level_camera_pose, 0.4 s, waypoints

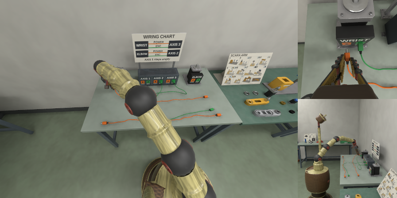R -290 627 604, -1 95 32, 100 -1 6, 19. Camera 701, 0 80 60, 100 0 0
R427657401499595532600499506019

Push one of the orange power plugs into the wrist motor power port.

R427657404498594533600500506000
